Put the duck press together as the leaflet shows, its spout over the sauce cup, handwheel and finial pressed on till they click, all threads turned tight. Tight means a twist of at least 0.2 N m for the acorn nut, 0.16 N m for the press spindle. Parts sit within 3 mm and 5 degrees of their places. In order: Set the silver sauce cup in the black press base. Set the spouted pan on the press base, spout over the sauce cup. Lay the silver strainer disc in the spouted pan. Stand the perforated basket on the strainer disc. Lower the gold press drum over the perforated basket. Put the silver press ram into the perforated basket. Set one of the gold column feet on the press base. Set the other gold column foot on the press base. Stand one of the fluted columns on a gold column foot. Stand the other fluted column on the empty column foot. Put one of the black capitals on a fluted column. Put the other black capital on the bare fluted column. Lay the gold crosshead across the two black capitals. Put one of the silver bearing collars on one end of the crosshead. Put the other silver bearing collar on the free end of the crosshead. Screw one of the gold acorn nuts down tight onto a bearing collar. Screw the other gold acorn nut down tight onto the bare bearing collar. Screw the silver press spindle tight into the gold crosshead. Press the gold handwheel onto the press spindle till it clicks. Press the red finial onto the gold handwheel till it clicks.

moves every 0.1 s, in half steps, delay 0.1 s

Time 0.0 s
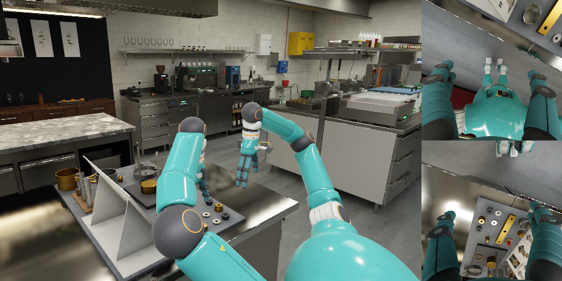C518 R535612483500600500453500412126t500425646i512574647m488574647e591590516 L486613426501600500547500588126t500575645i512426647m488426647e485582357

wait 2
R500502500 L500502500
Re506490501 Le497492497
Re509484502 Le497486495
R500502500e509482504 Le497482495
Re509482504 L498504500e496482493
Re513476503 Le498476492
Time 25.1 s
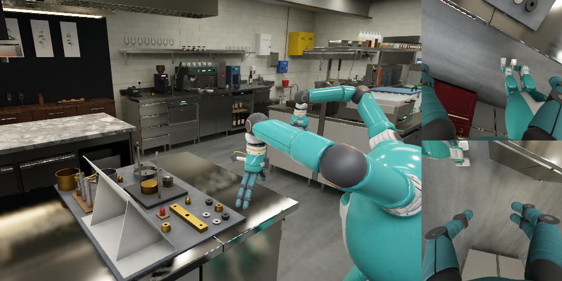C518 R613615598499600501412499547067t500457645i512542646m488541647e688555601 L534616457500600500548500588126t500601626i512398629m488398629e568562391

B514475474
B516471470
B518468467
B520466464
B521464462
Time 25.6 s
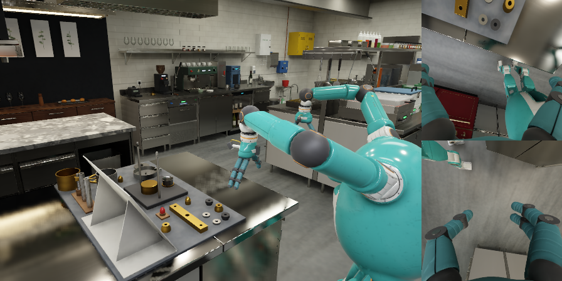C518 R628615621499600501418499557067t500457645i512542646m488541647e702555616 L532616491500600500558500582126t500601626i512398629m488398629e559562421

B522463461
B522462461
B521462461
B521463462
B520465463
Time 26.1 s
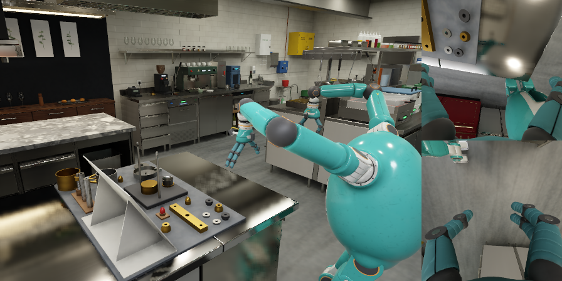C518 R650615649499600501427499568067t500457645i512542646m488541647e722555632 L536616534500600500569500572126t500601626i512398629m488398629e552562461

B519468466
B517471469
B516474473
B513478476
B511482481
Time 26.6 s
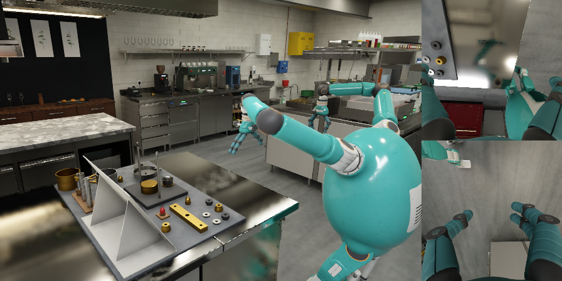C518 R669615667499600501435499576067t500457645i512542646m488541647e739555642 L543616566500600500577500564126t500601626i512398629m488398629e551562491

B508487486
B505492492
hold
B503499500
B507498501
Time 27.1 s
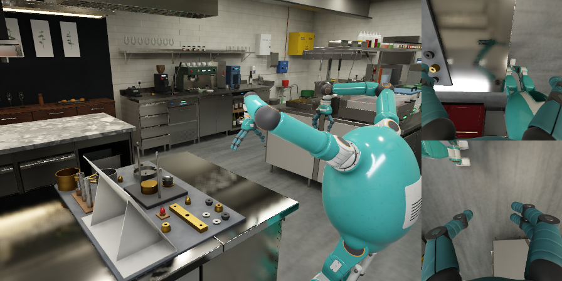C518 R674615671499600501437499578067t500457645i512542646m488541647e743555645 L545616573500600500579500562126t500601626i512398629m488398629e551562499

B513497501
B518496502
B523495503
B528493504
B533492505
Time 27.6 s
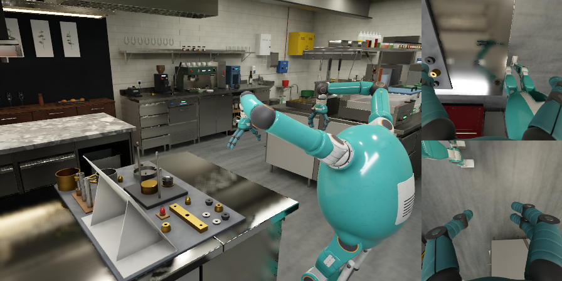C518 R668615681499600501437499577067t500457645i512542646m488541647e738555655 L540616582500600500578500562126t500601626i512398629m488398629e546562508

B538491505
B542491506
B546490506
B550489507
B554488507
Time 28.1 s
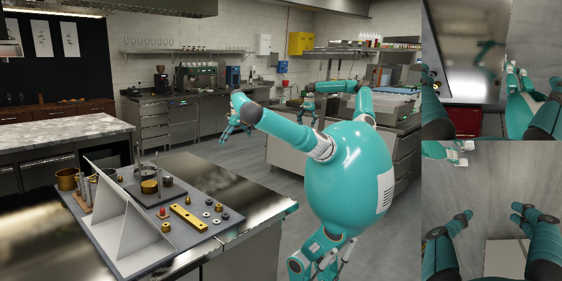C518 R654615703499600501435499576067t500457645i512542646m488541647e725555678 L529616601500600500577500564126t500601626i512398629m488398629e537562527

B557487508
B560487508
B563486509
B566486509
B568485510
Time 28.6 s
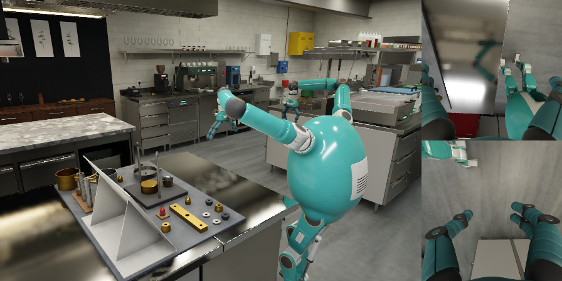C518 R634615733499600501432499574067t500457645i512542646m488541647e705555711 L512616627500600500575500567126t500601626i512398629m488398629e522562553

B569485510
B571484510
B572484510
B572484510
B573484510
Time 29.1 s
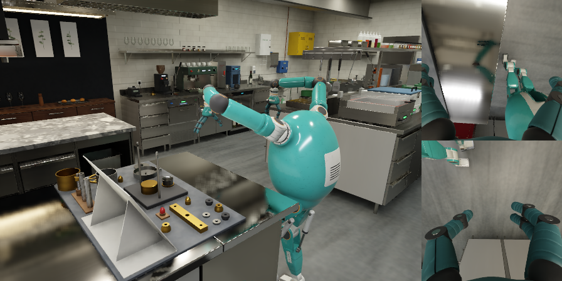C518 R610615767499600501430499571067t500457645i512542646m488541647e682555748 L492616657500600500572500569126t500601626i512398629m488398629e505562583

B573484510
B572484510
B571484510
B570485509
B568485509
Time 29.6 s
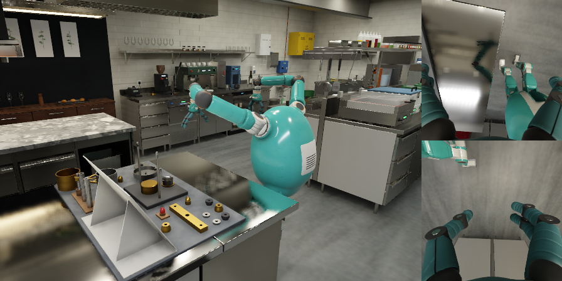C518 R584615801499600501427499568067t500457645i512542646m488541647e656555784 L470616686500600500569500572126t500601626i512398629m488398629e486562613

B566485509
B564486509
B561487509
B558487508
B555488507
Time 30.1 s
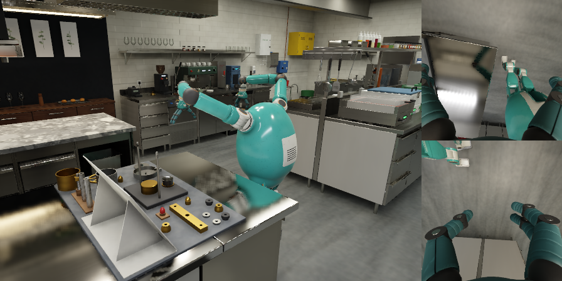C518 R560615829499600501425499566067t500457645i512542646m488541647e633555815 L450616711500600500567500574126t500601626i512398629m488398629e468562638

B552489507
B547489507
B543490506
B539491505
B534492505
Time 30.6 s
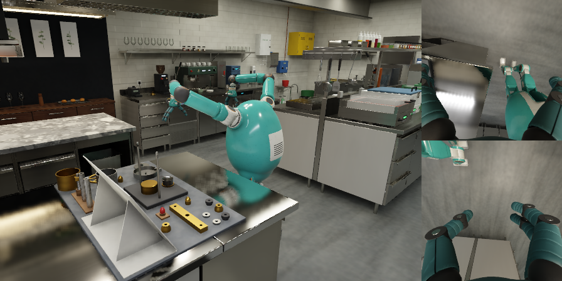C518 R542615850499600501423499564067t500457645i512542646m488541647e615555837 L435616729500600500565500576126t500601626i512398629m488398629e455562656

B529494504
B524495503
B519496503
B514497502
B509498501
